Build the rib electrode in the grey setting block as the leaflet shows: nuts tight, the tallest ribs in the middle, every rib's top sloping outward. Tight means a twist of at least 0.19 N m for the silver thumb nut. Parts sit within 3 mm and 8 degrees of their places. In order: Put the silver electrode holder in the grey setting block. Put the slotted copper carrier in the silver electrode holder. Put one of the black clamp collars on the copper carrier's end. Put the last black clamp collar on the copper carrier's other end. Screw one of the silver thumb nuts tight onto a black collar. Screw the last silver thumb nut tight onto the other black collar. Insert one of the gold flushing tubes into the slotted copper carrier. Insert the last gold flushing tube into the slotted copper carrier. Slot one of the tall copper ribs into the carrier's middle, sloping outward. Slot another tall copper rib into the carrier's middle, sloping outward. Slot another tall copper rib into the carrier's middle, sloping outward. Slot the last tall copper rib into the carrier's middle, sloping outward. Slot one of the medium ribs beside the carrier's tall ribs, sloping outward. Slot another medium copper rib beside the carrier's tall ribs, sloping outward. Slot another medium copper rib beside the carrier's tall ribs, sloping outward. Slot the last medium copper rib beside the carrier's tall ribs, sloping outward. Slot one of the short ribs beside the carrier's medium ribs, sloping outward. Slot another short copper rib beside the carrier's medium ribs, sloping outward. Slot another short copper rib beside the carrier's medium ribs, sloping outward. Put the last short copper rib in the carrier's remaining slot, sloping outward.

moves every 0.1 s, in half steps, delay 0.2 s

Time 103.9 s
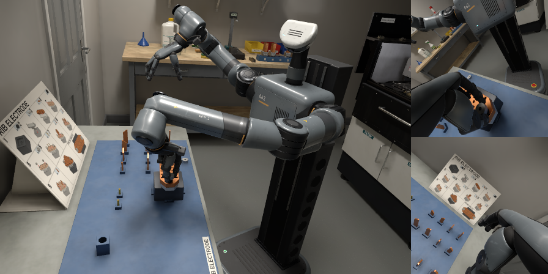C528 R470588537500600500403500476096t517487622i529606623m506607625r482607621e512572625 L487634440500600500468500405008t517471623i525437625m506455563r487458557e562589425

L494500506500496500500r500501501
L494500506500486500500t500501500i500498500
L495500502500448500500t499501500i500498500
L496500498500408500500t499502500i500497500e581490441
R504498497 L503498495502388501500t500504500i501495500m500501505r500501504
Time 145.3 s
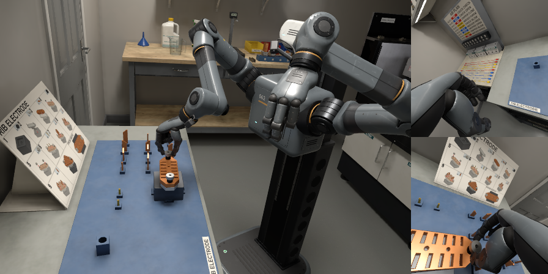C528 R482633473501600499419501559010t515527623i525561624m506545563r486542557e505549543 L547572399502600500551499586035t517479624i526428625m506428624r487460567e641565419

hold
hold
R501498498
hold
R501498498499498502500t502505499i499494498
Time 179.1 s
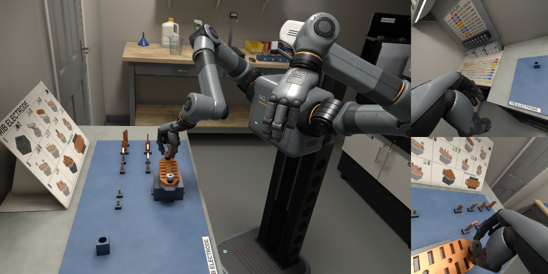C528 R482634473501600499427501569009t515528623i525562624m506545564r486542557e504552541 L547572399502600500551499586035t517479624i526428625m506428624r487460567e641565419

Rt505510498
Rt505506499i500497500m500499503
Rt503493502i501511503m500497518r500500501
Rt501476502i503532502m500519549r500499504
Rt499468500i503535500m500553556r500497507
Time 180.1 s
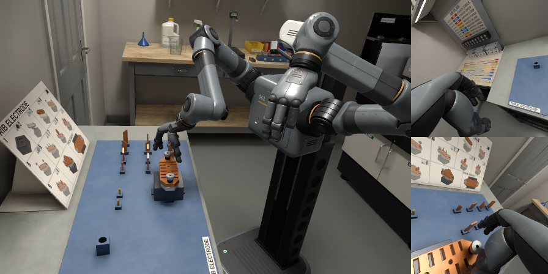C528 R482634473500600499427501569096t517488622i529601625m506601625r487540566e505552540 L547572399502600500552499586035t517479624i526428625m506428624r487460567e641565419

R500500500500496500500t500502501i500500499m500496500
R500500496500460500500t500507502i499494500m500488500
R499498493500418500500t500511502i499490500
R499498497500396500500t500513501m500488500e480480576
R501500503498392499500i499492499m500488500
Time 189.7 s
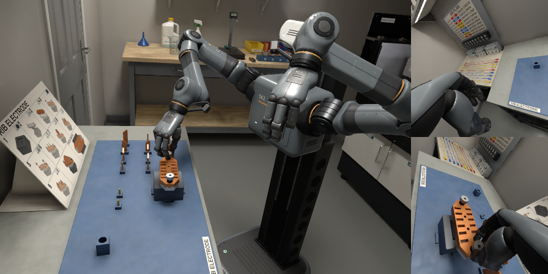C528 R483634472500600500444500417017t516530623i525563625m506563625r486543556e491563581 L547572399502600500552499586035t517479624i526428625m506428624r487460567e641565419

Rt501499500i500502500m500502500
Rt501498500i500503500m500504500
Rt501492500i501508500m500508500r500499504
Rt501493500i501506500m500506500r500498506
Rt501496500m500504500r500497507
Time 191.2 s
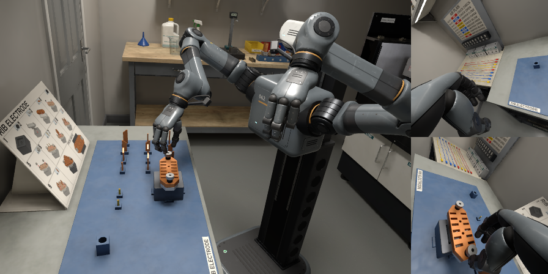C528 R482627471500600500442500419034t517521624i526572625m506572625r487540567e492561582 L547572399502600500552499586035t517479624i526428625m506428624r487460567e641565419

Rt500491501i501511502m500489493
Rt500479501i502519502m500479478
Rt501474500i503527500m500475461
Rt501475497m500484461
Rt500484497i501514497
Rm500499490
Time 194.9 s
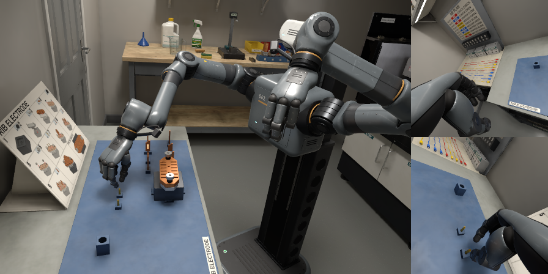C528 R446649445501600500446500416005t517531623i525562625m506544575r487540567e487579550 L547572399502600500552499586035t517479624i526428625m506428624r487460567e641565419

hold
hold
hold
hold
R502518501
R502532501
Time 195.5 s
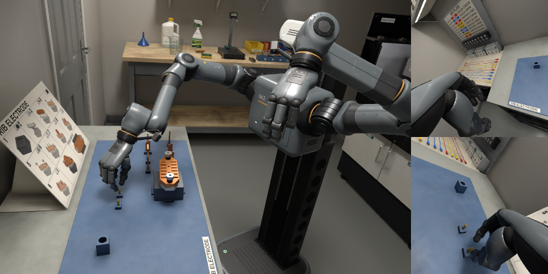C528 R446650445501600500446500416006t517531623i525562625m506544575r487540567e487580550 L547572399502600500552499586035t517479624i526428625m506428624r487460567e641565419

R502526501
hold
hold
hold
R500500500
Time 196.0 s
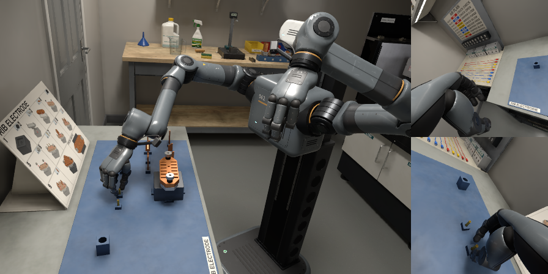C528 R447654445501600500446500416006t517531623i525562625m506544575r487540567e487582549 L547572399502600500552499586035t517479624i526428625m506428624r487460567e641565419

Rt500502500i500498500
Rt500504500i500495500
hold
Rt500503500i500495500
Rt500503500i500495500
Rt500503500i500495500
Rt500503501i500495500
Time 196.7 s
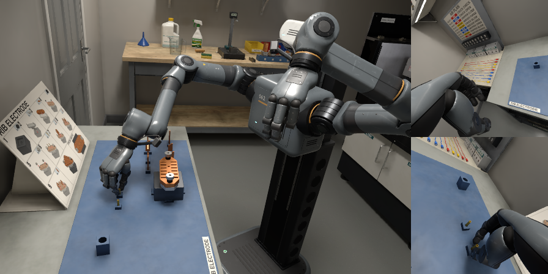C528 R447654445501600500446500416000t517535623i524556625m506544575r487540567e487582549 L547572399502600500552499586035t517479624i526428625m506428624r487460567e641565419

Rt500501500i500497499m500500499r500500499
Rt501502499i500496498m500500497r500500498
R499498502t501507498i500494498r500500497
R499494502i500495498m500500497r500500497
R500494500m500500497
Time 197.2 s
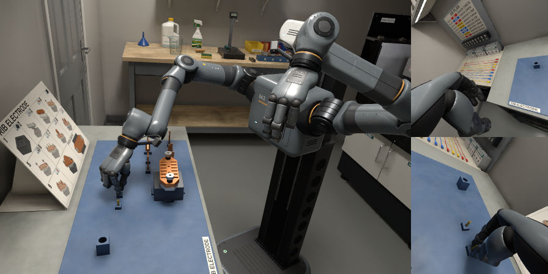C528 R447654445501600499446500416000t516534624i524551625m506544573r487540566e487582549 L547572399502600500552499586035t517479624i526428625m506428624r487460567e641565419

hold
Rr500501499
hold
R499498502
R499488502
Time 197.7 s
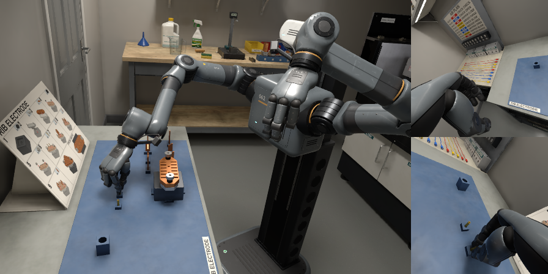C528 R447653445501600499446500416000t515535624i524550625m506544570r487541563e487582549 L547572399502600500552499586035t517479624i526428625m506428624r487460567e641565419

R500478500
R502476501
R502478501
R500486500
hold
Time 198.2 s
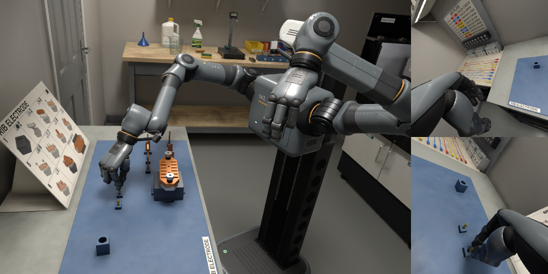C528 R447649445501600499446500416000t515535624i524550625m506544570r487541562e487580550 L547572399502600500552499586035t517479624i526428625m506428624r487460567e641565419

hold
R500500500
R502494501
R512468502500502500500e506472506
R528440503500506500500
R553432507502510501500
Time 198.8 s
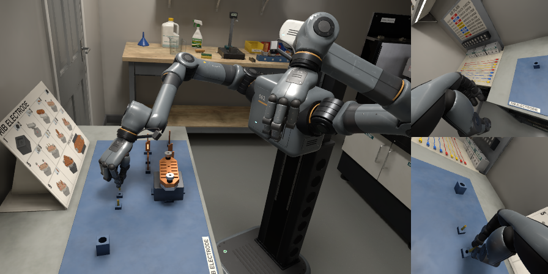C528 R447647445501600500446500416000t515535624i524550625m506544570r487541562e487578551 L547572399502600500552499586035t517479624i526428625m506428624r487460567e641565419

R578440512503514499500
R592452515503518499500
R596460515503522499500e519448515
R601464515503522499500e521450507
R596470515504520500500e522458501
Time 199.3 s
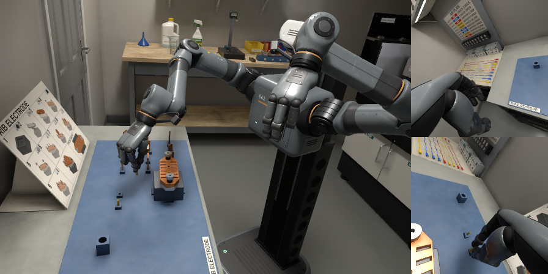C528 R465632448500600501435501424000t515535624i524550625m506544570r487541562e491564556 L547571399502600500552499586035t517479624i526428625m506428624r487460567e641565419

R567496510504514500500
R536522505
R513524500501502498500
hold
hold
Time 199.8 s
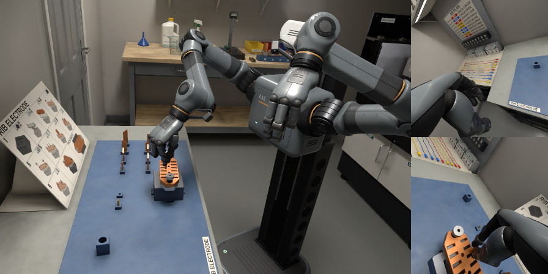C528 R483631451500600503426502433000t515535624i524550625m506544570r487541562e493559555 L547572399502600500552499586035t517479624i526428625m506428624r487460567e641565419

hold
R502500501
hold
R500502500501500498500
R504502500502500496500
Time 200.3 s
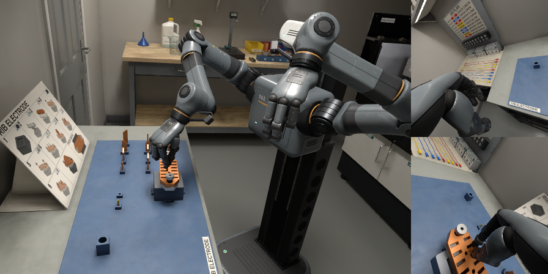C528 R483631451500600503426502433000t515535624i524550625m506544570r487541562e493559555 L547571399502600500552499586035t517479624i526428625m506428624r487460567e641565419

R507502499504500497500
R506504501504500497500
R504504500
R502504501501500498500
R502504501
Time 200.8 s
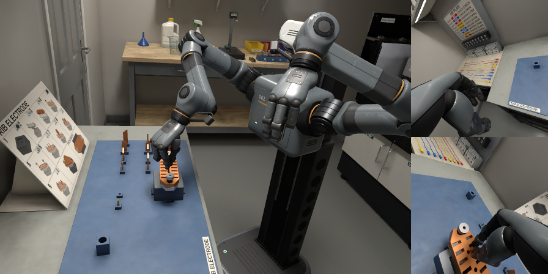C528 R484632451503600505426505433000t515535624i524550625m506544570r487541562e493560554 L547572399502600500552499586035t517479624i526428625m506428624r487460567e641565419

R500506500
R500508500
R500508500
R500510500
R500510500
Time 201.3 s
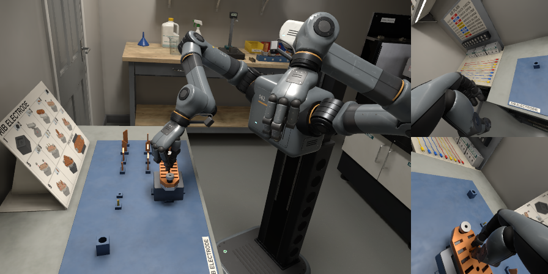C528 R484633451504600505426506433000t515535624i524550625m506544570r487541562e493560554 L547572399502600500552499586035t517479624i526428625m506428624r487460567e641565419

R502508501
hold
R500500500
hold
hold
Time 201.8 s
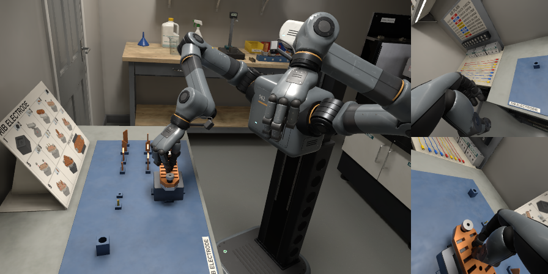C528 R484635451503600505426506433000t515535624i524550625m506544570r487541562e493561554 L547572399502600500552499586035t517479624i526428625m506428624r487460567e641565419

hold
Rt502504499i500499500
Rt501500500i500501500
Rt500499500
Rt500498500i500501501
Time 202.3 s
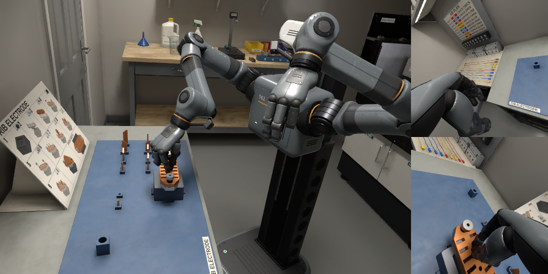C528 R484635451503600505426506433000t515534624i524551625m506544570r487541562e493561554 L547572399502600500552499586035t517479624i526428625m506428624r487460567e641565419

Rt500498500i500503501
Rt500498500i500504501
Rt501494499i501512500m500500502r500500502
Rt501497499i501512500m500500503r500499503
Rt501500499i501507499m500500504r500499503
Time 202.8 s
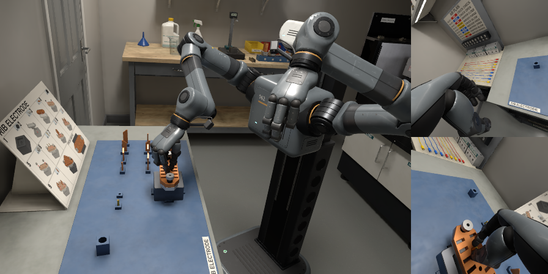C528 R484635451503600505426506433003t515530624i524555626m506544570r487541563e493561554 L547572399502600500552499586035t517479624i526428625m506428624r487460567e641565419

Rt501503500r500499502
R500490500
R500472500m500500501r500500501
R485466494e507486499
R459474478497500501500e504498488
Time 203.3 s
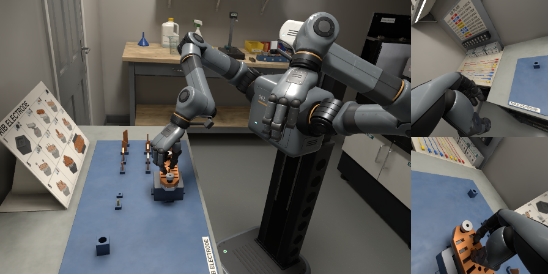C528 R484633451504600505426506433006t517531624i525562625m506544574r487540566e493560554 L547572399502600500552499586035t517479624i526428625m506428624r487460567e641565419

R435494465e498518474
R419520457496500503500e495534463
R413536454e494544456
R413540454496500503500e496550452
R417542456494500503500e498554452
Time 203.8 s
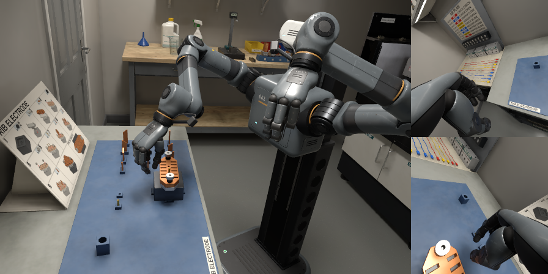C528 R467633441503600503426504433006t517531624i525562625m506544575r487540566e493566546 L547572399502600500552499586035t517479624i526428625m506428624r487460567e641565419

R422546459
R439556470496502503500
R465564481496502503500
R484552492
R496526498
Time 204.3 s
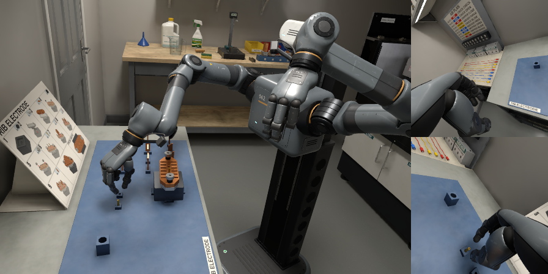C528 R450647432502600500426502433006t517531624i525562625m506544575r487540566e493581535 L547572399502600500551499586035t517479624i526428625m506428624r487460567e641565419

hold
hold
hold
hold
R499516502
R499530502
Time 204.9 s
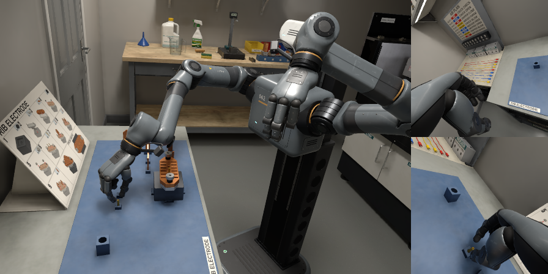C528 R449650431501600500426500433006t517531624i525562625m506544575r487540566e493583534 L547572399502600500552499586035t517479624i526428625m506428624r487460567e641565419

R500524500
R500510500
hold
hold
R500498500
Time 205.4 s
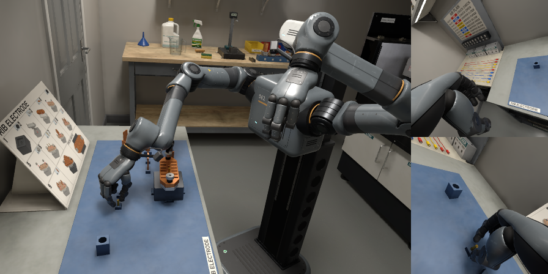C528 R449655431501600500426500433006t517531624i525562625m506544575r487540566e493585534 L547572399502600500552499586035t517479624i526428625m506428624r487460567e641565419

hold
Rt500506500i500496500
hold
Rt500506500i500496500
Rt500506500i500495500
Rt500505500
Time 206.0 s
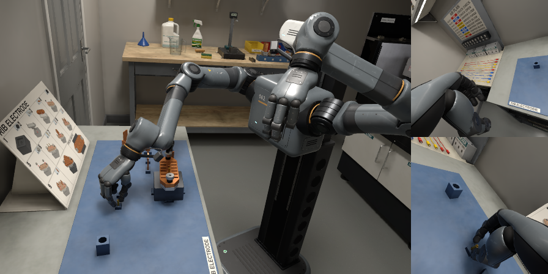C528 R449655431501600500426500433000t517535624i525558625m506544575r487540566e493585534 L547572399502600500552499586035t517479624i526428625m506428624r487460567e641565419

Rt500501500i499495500
Rt501504498i500497498
Rt501505498i500496498m500500498r500500498
R499498502t501508498i500496498m500500497r500500497
R499494502t501506499
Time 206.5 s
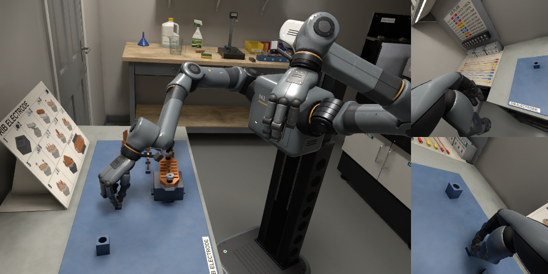C528 R449654431501600500426500433000t516538624i524555625m506544574r487540566e493585534 L547572399502600500552499586035t517479624i526428625m506428624r487460567e641565419

R500492500m500500497r500500498e504490502
hold
hold
hold
R500488500i500494499m500500499r500501499
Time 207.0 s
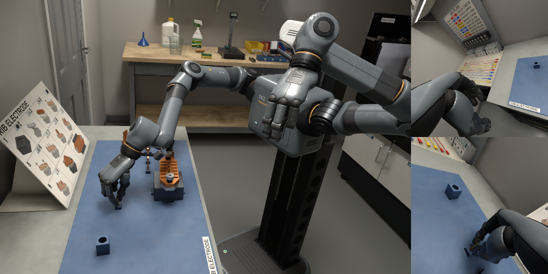C528 R449653432501600499426500433000t516539624i524556625m506544570r487540563e493584534 L547572399502600500552499586035t517479624i526428625m506428624r487460567e641565419

R500478500
R500476500
R500480500500498500500
R500488500
hold
